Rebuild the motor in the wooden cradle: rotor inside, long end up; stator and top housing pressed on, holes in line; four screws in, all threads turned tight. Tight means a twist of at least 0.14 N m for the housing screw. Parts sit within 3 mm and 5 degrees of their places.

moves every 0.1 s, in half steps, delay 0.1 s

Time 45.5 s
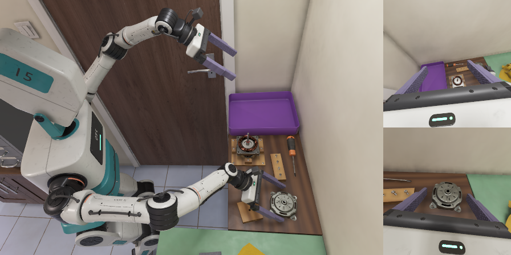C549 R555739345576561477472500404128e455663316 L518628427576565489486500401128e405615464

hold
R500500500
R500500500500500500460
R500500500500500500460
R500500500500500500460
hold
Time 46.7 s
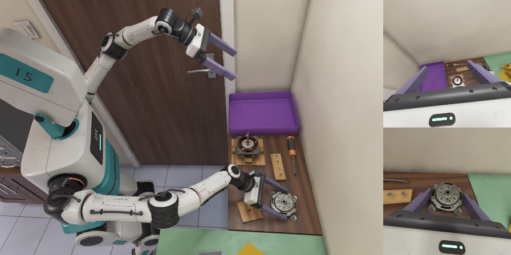C549 R556740345576561477472500404100e455664316 L518628427576565489486500401128e405615464

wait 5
R500502500
hold
hold
R499486502
R498470510
R493454527500498500500
R484446548500496500500
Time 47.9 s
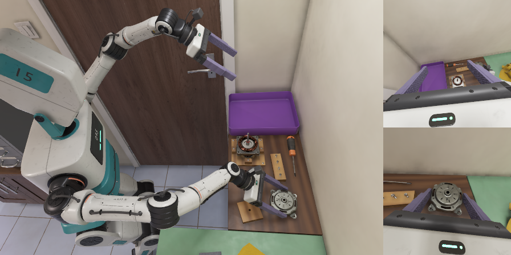C549 R555734348576561478472500404100e455661316 L518628426576565489486500401128e405615464

R479440560500494500500e502460516
R476434570500494500500e499458522
R475432574500494500500e498458525
R475434574500494500500
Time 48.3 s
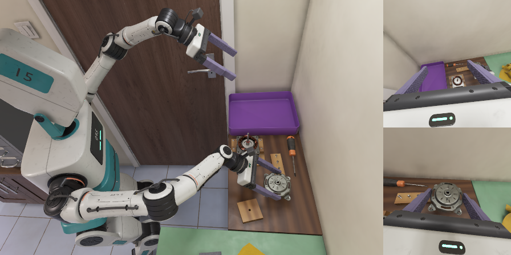C549 R550720362577561481477500403100e454652320 L518628426576565489486500401128e405615464

R476434572500494500500
R474436576500494500500
R473440578500494500500
R472446581500494500500
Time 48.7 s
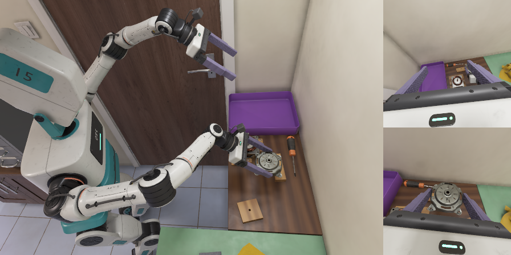C549 R543706379578561485481500402100e453645327 L518628426576565489486500401128e405615464

R469458587500494500500
R467474592500492500500
R467486597501492498500
R469498593501492498500e487502566
